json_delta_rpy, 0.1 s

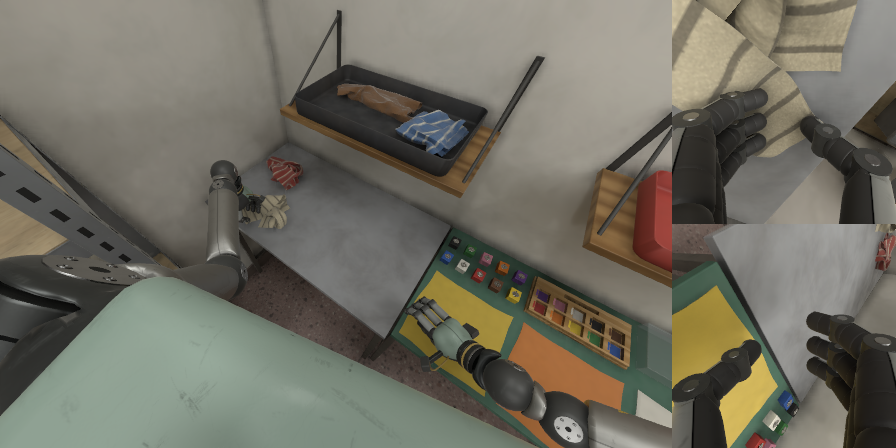R 367 -108 98, 48 59 -65, 33 56 76, 40, tips 0 -30 145, 23 28 147, 0 28 147, -23 28 146. L 525 561 20, 9 1 -100, -99 -13 -10, 29, tips 0 23 144, 23 -23 146, 0 -23 146, -23 -23 146. Base. Head 23 54. Camera 120 28 767, 53 23 -81, 39 -92 0

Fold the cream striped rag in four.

{"left": {"position": {"x": -0.6, "y": 0.3, "z": -0.9}, "rotation": {"roll": 0.0, "pitch": 1.4, "yaw": 0.0}, "grip": 0.24}}
